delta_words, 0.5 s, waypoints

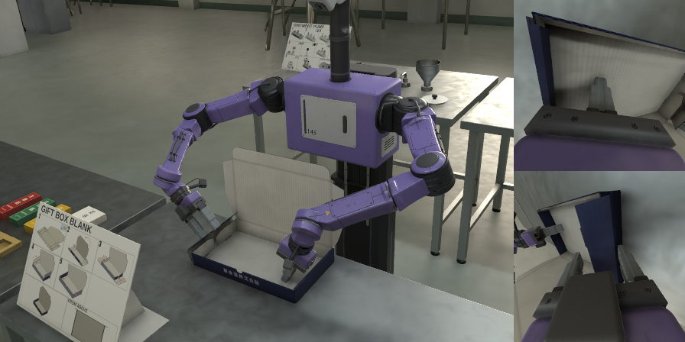R -219 902 1448, 58 71 -40, -58 70 41, 66. L 9 961 1271, -31 93 21, -76 -38 53, 0. Base. Camera 1776, -3 44 90, 100 8 0

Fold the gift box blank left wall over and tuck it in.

R right 6 down 11 near 7 tipaway 4 tipleft 6 close 21 L right 1 down 12 tipright 1 B500500500
